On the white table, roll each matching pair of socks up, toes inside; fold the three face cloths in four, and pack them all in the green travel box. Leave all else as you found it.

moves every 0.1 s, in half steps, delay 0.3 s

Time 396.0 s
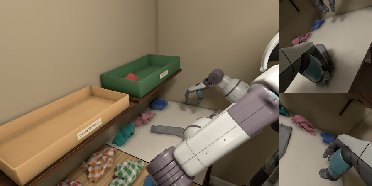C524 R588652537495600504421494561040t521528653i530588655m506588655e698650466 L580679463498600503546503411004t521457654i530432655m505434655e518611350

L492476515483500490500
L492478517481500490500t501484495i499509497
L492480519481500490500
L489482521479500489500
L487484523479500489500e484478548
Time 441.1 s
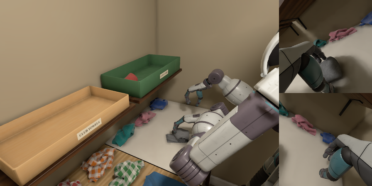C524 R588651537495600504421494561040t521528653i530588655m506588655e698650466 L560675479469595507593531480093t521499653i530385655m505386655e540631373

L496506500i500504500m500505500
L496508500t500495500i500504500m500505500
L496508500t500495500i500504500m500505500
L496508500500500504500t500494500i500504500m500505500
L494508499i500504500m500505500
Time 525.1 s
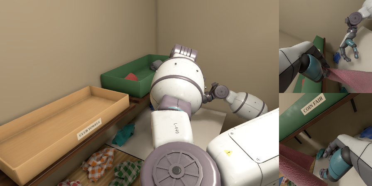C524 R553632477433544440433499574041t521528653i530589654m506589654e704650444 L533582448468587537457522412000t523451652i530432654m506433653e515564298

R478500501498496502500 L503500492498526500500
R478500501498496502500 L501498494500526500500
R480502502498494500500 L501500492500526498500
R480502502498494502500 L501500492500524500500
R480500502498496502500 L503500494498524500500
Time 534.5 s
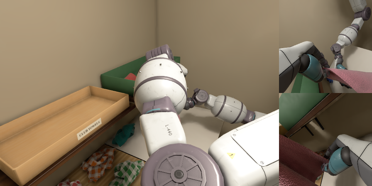C524 R531637465447541425418500558002t522546654i530568655m506569655e684649451 L534582445488587547424522439000t523451652i530432654m506433653e515564297

Rt500503499i500496499m500494500
Rt500508498i500493498m500498499
Rt500514496i499490497m501497498
Rt501519494i499487495m501497497
hold
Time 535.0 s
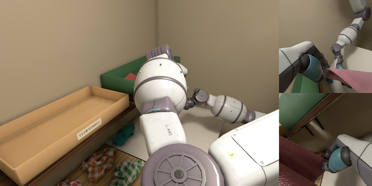C524 R531637465447541425418500558000t522546655i530567656m505563655e684649451 L534582445488587547424522439000t523451652i530432654m506433653e515564297

Rm500496498
hold
hold
hold
hold
hold
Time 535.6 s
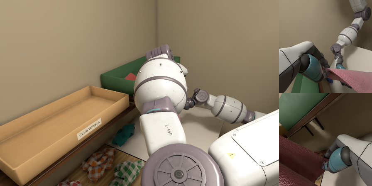C524 R531637465447541425418500558000t522548654i530567656m506564654e684649451 L534582445488587547424522439000t523451652i530432654m506433653e515564297

hold
R505496509504500498500 L498504500500500498500
R510492517509500495500 L494510501498500496500
R515486528515500492500 L490514503499500494500
R518482534520498488500 L489518505499500492500
R520480539522498486500 L487520505497500490500
R520476537522500488500 L487520505497500490500
R520474533522500488500 L486520502499500492500e502504502
R521474531522500488500 L486520500499498492500
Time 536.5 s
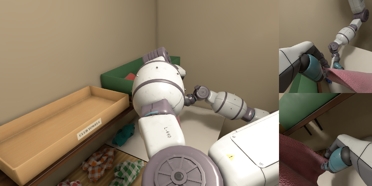C524 R534635471451552430418499557000t522548654i530567656m506564654e685646460 L533585446492588546425525439000t523451652i530432654m506433653e515567298

R519472528521498490500 L486518500499500492500
R517474526521500492500 L488520503499500492500
R517472524523500493500 L488520503499500492500
R518468522523500493500 L488518503499500492500
R516466518523500493500 L488518501499500492500
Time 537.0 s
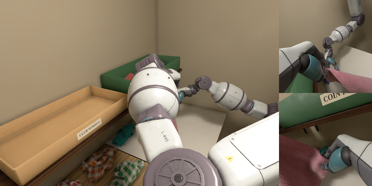C524 R539629479456568441418496556000t522548654i530567656m506564655e686641470 L530590446499589545427530438000t522451652i530432654m506433653e516569299

R516468518523500493500 L486520500499500492500
R516464518523500495500 L486518498499500492500
R516462518523502495500 L486518498499500492500
R514462516523502495500 L488520499499500492500
R514458514523502495500 L486520498499500494500
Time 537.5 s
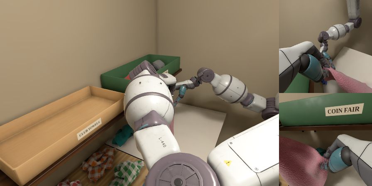C524 R544622485460581457417489556000t522548654i530567656m506564655e687636479 L527595446505589544430535438000t522451652i530432654m506433653e517572300

R514456514525502495500 L486518498499502494500
R515458512525502495500 L486518498499502494500
R513456510525502497500 L486520498499500492500
R513456508525502497500 L488518497501500492500
R510460503520502498500 L490514497
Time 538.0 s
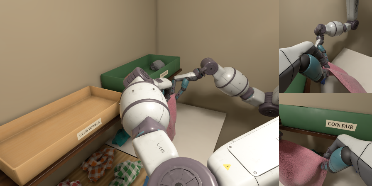C524 R548612490463590475418482554000t522548654i530567656m506564655e685631486 L523599446511589543431539438000t522451652i530432654m506433653e518576301

R506472501514500500500 L492510497500502496500
R504486500508500499500
hold
R500498502500500500500
hold
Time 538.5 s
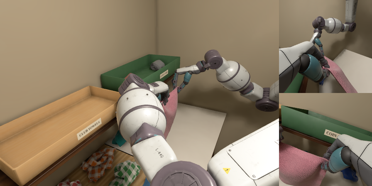C524 R550603492465593491418474552000t522548654i530567656m506564655e684627491 L521603445517588544433543439000t522451652i530432654m506433653e518578301

hold
hold
hold
hold
hold
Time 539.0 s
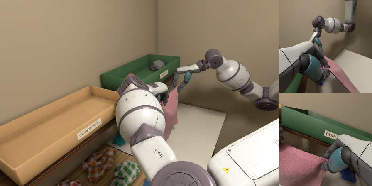C524 R550603492465593492418474551000t522548654i530567656m506564655e684627491 L521603445517589543433542439000t522451652i530432654m506433653e518578301

hold
hold
hold
hold
hold
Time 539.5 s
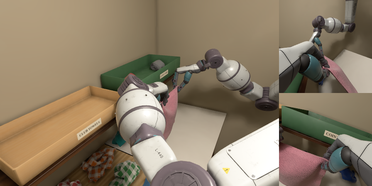C524 R550603492465593491418474552000t522548654i530567656m506564655e684627491 L521603445517589543433542439000t522451652i530432654m506433653e518578301

hold
hold
hold
hold
hold
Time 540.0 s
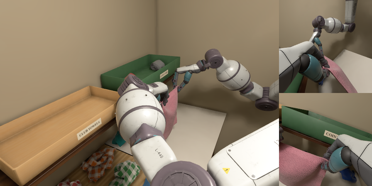C524 R550603492465593491418474552000t522548654i530567656m506564655e684627491 L521603445517589543433542439000t522451652i530432654m506433653e518578301

hold
hold
hold
hold
hold
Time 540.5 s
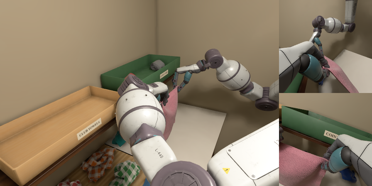C524 R550603492465593491418474552000t522548654i530567656m506564655e684627491 L521603445517589543433542439000t522451652i530432654m506433653e518578301

hold
hold
hold
hold
hold
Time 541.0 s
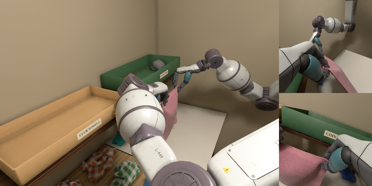C524 R550603492465593491418474552000t522548654i530567656m506564655e684627491 L521603445517589543433542439000t522451652i530432654m506433653e518578301

hold
hold
hold
hold
hold
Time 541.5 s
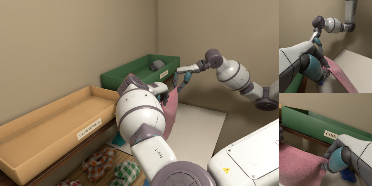C524 R550603492465593491418474552000t522548654i530567656m506564655e684627491 L521603445517589543433542439000t522451652i530432654m506433653e518578301

hold
hold
hold
hold
R500502500 L500500500500498500500
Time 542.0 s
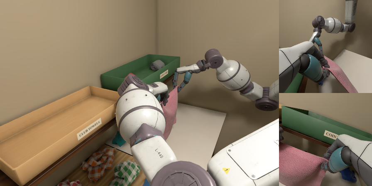C524 R550603492465593491418474552000t522548654i530567656m506564655e684627491 L521603445517589543433542439000t522451652i530432654m506433653e518578301

R500506500 L500504500500494500500
R498510502 L500510500500488502500e502494482
R498518502 L498518502502480502500e505494472
R498524502 L500524502502476500500e508496469
R500532502 L500532500500476500500
R500536502 L500534500500478500500
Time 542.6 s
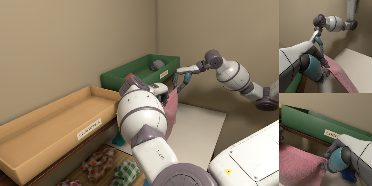C524 R550605492465593491418474551000t522548654i530567656m506564655e684628490 L521605446512589544438542434000t522451652i530432654m506433653e519577298

R500540502 L502538500500480498500
R502544500500502498500 L504542498498484498500
R502546498501502494500 L504546496498486496500
R507548493499502490500 L507548495498490496500
R513544489499500490500 L515548492498494496500
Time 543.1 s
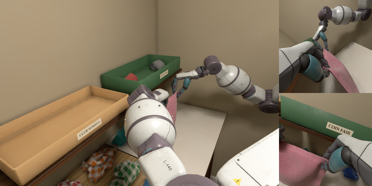C524 R550614493465593492418474552000t522548654i530567656m506564655e688630487 L521614446505589545451542423000t522451652i530432654m506433653e521578292

R520540486499500492500 L522540488498500496500
R528534483501500494500 L530534481e508502485
R537534478501500494500 L537532478498502498500e508500481
R539530476501500494500 L537530476498502498500
R537534476 L535534476496502496500
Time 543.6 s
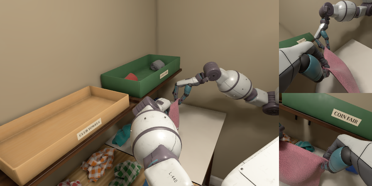C524 R554625490472596491417481552000t522548654i530567656m506564655e693632484 L525625443507589544456543421000t522451652i530432654m506433653e524581289

R533534480498502496500 L533534478
R531534479498502496500 L533534480498504498500
R531532479499500494500 L532534482498504498500
R533534480 L532532482498504498500
R532534482500500496500 L533534480498504498500
